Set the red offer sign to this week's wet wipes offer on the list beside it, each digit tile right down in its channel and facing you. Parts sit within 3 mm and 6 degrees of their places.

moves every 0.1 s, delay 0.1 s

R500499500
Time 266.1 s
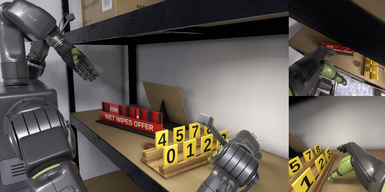C510 R555561398491556583585460536096t515488623i521606624m504606625r487607622l472604602e485587318 L446511472552562442462456419096t515512623i521394624m504394625r487393622l472396602e370510529

hold
Ri501500500r500489501l500498501
Ri502500500m501500500r500458494l502476507 L499499500
Ri502500500m502500500r502437467l506446496
Rm502500500r503450448l507439468
Rl505462455
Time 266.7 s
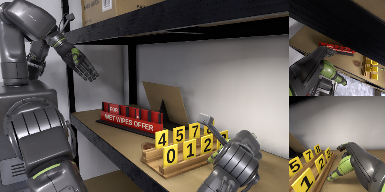C510 R556561398491556583585460536096t515488623i523605624m505606625r488562613l474576609e485587318 L446511472552562442462456419096t515512623i521394624m504394625r487393622l472396602e370510529

Rl501489465
Rl500500486
Rt500501500i500499500m500499500r500501495l500501494
R495494496498498502500t500512501i500485501m500488500
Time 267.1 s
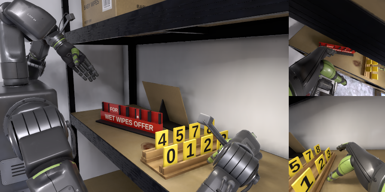C510 R556561398491556583585460536096t515488623i523606624m506606625r490539571l478538563e485587318 L446511472552562442462456419096t515512623i521394624m504394625r487393622l472396602e370510529

R487485490496496505500
R480476485494494508500t500514501i501487500m500488500r500500499
R476470481492492510500t500512500i501489500m500488500
R474467479491490511500t500513500i500488500m500488500
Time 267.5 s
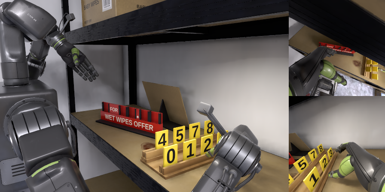C510 R550555394483559579585469542077t515500624i523590625m506594625r490540566l478539560e487581313 L446511472552562442462456419096t515512623i521394624m504394625r487393622l472396602e370510529

R472466478491490513500t500512500i500488500m500488500
R475469480492491514500t500512500i500488500m500488500
R480474485493493515500t500510500i500495500m500488500
R488482492495496517500t500508500i500495500m500495500
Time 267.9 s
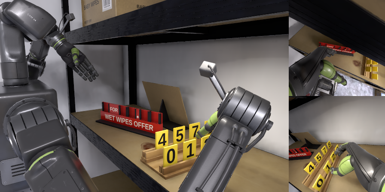C510 R537542385461563567582491556046t515516625i524575625m506579625r490540566l478539560e491565305 L446511472552562442462456419096t515512623i521394624m504394625r487393622l472396602e370510529

R495490498496500518500t500502500m500495500
R499495502497502519500t500499500i500499500m500499500
R501496503498502518500t501508498i499495499m500494498r500500499l500501499
R501497504498502518500t500501500i500499500m500499500r500500499e503479497
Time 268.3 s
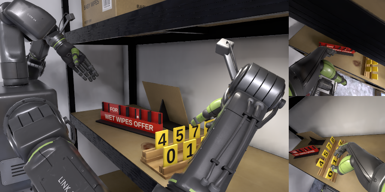C510 R533536383443553563580517558034t515522625i524571625m506571625r490540566l478539560e493554302 L446511472552562442462456419096t515512623i521394624m504394625r487393622l472396602e370510529

R501498504498503518500t500509498i500495499m500496499r500500498l501500499
R501498504498503518500t499498501i500502501m500502501r500500501l501500500
R501497504498503518500i500502500r500500501
R501497504498503518500l500500501
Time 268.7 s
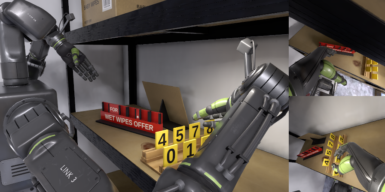C510 R534535384434540564575537554025t515527623i524567625m506568625r490540565l479539559e495548302 L446511472552562442462456419096t515512623i521394624m504394625r487393622l472396602e370510529

R500498504498502518500t500498500i500501500
R500498504498502518500
R500498504497503518500
R499498504497503518500
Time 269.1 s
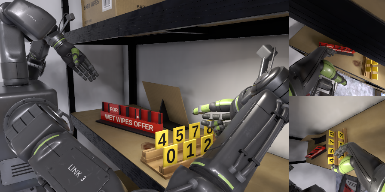C510 R534533386428519566562560550031t515524624i524570625m506570625r490540566l479539560e498549306 L446511472552562442462456419096t515512623i521394624m504394625r487393622l472396602e370510529

R499498504498503518500
R499498504498502518500
R500497503498502518500
R499498503498503518500
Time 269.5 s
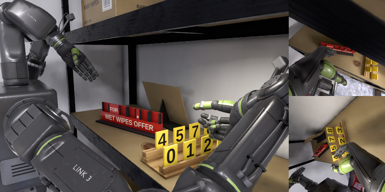C510 R534532387428503569547575546031t515524624i524570625m506570625r490540566l479539560e500550308 L446511472552562442462456419096t515512623i521394624m504394625r487393622l472396602e370510529

R499498504498503518500
R499498504498503518500
R499497503498503518500
R498497503498502517500
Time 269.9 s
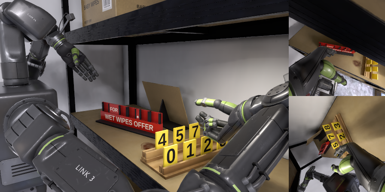C510 R534531389433483572523587542031t515524624i524570625m506570625r490540566l479539560e501551309 L446511472552562442462456419096t515512623i521394624m504394625r487393622l472396602e370510529

R498498503498502516500
R499498503498502514500
R499498502498502512500
R499498502499502510500
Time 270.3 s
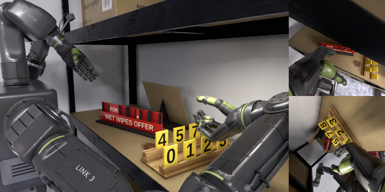C510 R534530390442469575502592540031t515524624i524570625m506570625r490540566l479539560e500552309 L446511472552562442462456419096t515512623i521394624m504394625r487393622l472396602e370510529

R498498502499501508500
R499498501500501506500
hold
R499499500500500500500
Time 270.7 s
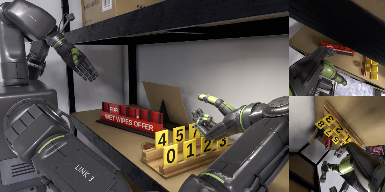C510 R534529391448462577491592539031t515524624i524570625m506570625r490540566l479539560e500552308 L446511472552562442462456419096t515512623i521394624m504394625r487393622l472396602e370510529

hold
hold
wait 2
R499498501
hold
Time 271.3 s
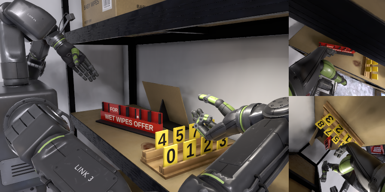C510 R534529391448462577491592539031t515524624i524570625m506570625r490540566l479539560e499552308 L446511472552562442462456419096t515512623i521394624m504394625r487393622l472396602e370510529

hold
hold
B500499505
B498497517
B497494534
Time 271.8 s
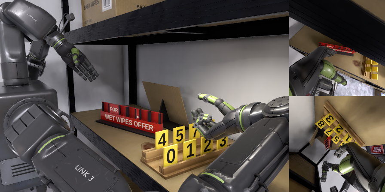C510 R534528391448462576491592539031t515524624i524570625m506570625r490540566l479539560e500552308 L445511472553562442462456418096t515512623i521394624m504394625r487393622l472396602e369510529

B496491549
B495488559
B494487565
B494488567
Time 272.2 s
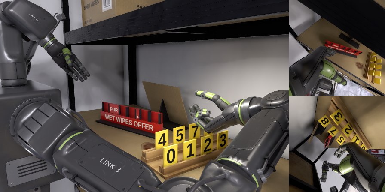C510 R535528403440462570487592538032t515524624i524570625m506570625r490540566l479539560e513552318 L438511473559562448471456415096t515512623i521394624m504394625r487393622l472396602e353510518

B495489563
B496490555
B497492543
B498495528
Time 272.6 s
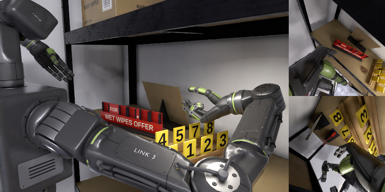C510 R533528423426462555479592534032t515524624i524570625m506570625r490540566l479539560e528552334 L423511472569562462490456411096t515512623i521394624m504394625r487393622l472396602e333510501

B499498511
hold
hold
hold
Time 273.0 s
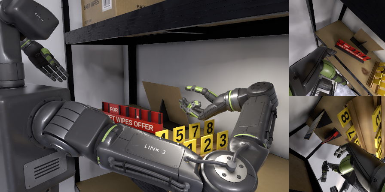C510 R533529428423462552477592533032t515524624i524570625m506570625r490540566l479539560e532552339 L420511471570562466495456410096t515512623i521394624m504394625r487393622l472396602e328510495

hold
hold
R499497500 L499498500
R499492500e500493500 L499493500e500493500
R499486500e500486500 L499486500e500486500
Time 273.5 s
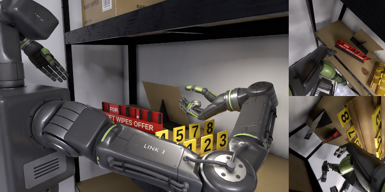C510 R533528428423462552477592533032t515524624i524570625m506570625r490540566l479539560e532551339 L420511471570562466495456410096t515512623i521394624m504394625r487393622l472396602e328510495

R499480500e500481500 L499479500e500480500
R500475501e501479502 L499475500e502477500
R500474500e501478502 L500475500e502477500
R499478500e500480501 L500478501e501480500
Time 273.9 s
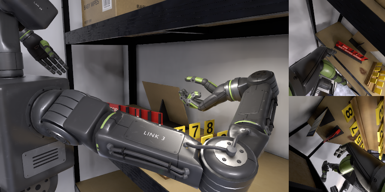C510 R533520429423462552477592533032t515524624i524570625m506570625r490540566l479539560e532544339 L420502471570562466495456410096t515512623i521394624m504394625r487393622l472396602e329502495

R499479500e500481500 L499480500e500481500
R499479500e500481500 L498480500e500481500
R499480500e500481500 L499480500e500481500
R499482500e500482500 L499482500e499482500
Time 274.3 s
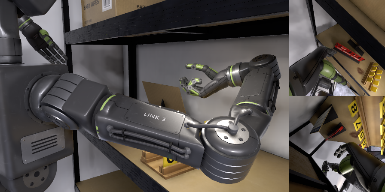C510 R533510428423462552477592533032t515524624i524570625m506570625r490540566l479539560e532535339 L420493471570562466495456410096t515512623i521394624m504394625r487393622l472396602e329493495

R499481500e500481500 L499482500e499481500
R499479500e500479500 L499479500e500479500
R499479500e500479499 L499479500e500479500
R499482500e499480499 L499482499e499481500
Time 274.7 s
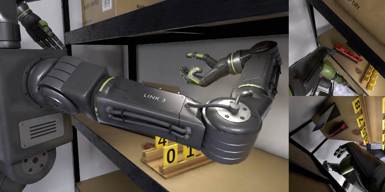C510 R533502429423462552477592533032t515524624i524570625m506570625r490540566l479539560e532526339 L420484471570562466495456410096t515512623i521394624m504394625r487393622l472396602e329484495

R498487500e499483498 L498488499e497486499
Re499491498
hold
L499499500
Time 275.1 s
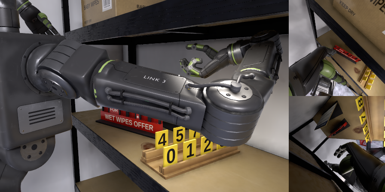C510 R533497429423462552477592533032t515524624i524570625m506570625r490540566l479539560e532520339 L420479471570562466495456410096t515512623i521394624m504394625r487393622l472396602e328478495

hold
hold
R493507507497498499500
R486516516495496498500
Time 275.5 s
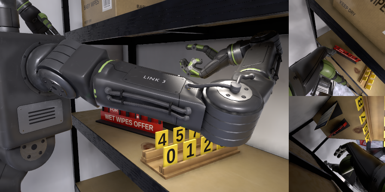C510 R532497429423463552477592532032t515523624i524570625m506570625r490540566l479539560e532520339 L420479471570562466495456410096t515512623i521394624m504394625r487393622l472396602e328478495

R481523523493494497500
R479526527491493496500
R476528531490492495500
R475529533490492494500
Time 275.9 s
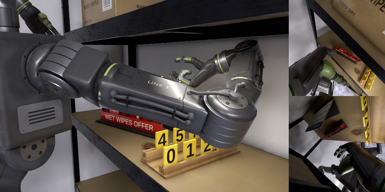C510 R526507438418470549478595521032t515524624i524570625m506570625r490540566l479539560e534525348 L420479471570562466495456410096t515512623i521394624m504394625r487393622l472396602e328478495

R474526534490493491500
R473523535490494489500
R472519537491495487500
R472516538492495485500
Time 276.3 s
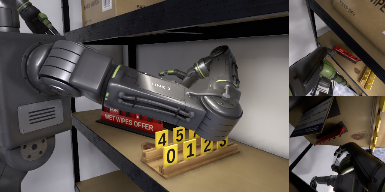C510 R514521456410491542491600502032t515524624i524570625m506570625r490540566l479539560e535528366 L420479471570562466495456410096t515512623i521394624m504394625r487393622l472396602e328478495

R473515538492495484500
R473515539492495485500
R474515537493495486500
R475514533493495486500
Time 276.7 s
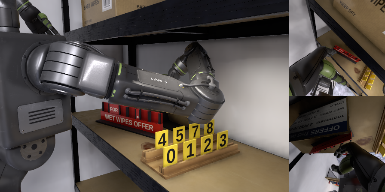C510 R502530473407516533513599490032t515524624i524570625m506570625r490540566l479539560e534526387 L420479472570562466495456410096t515512623i521394624m504394625r487393622l472396602e328478495

R478512529494496487500
R481510526495497489500
R484508521496498491500
R487507517496498492500
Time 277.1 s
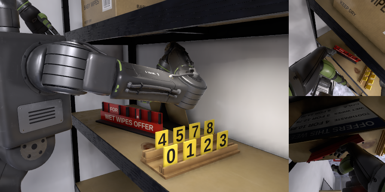C510 R494536486410535525531593482032t515524624i524570625m506570625r490540566l479539560e528521405 L420479472570562466495456410096t515512623i521394624m504394625r487393622l472396602e328478495

R490505513497498494500
R492504510498499496500
hold
R499500500500500499500
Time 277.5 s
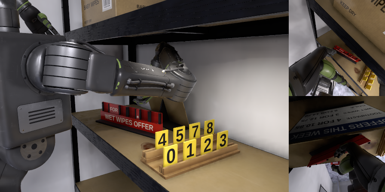C510 R490539492412543521539589478032t515524624i524570625m506570625r490540566l479539560e523518414 L420479472570562466495456410096t515512623i521394624m504394625r487393622l472396602e328478495

hold
hold
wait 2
R501499498 L500499498
hold
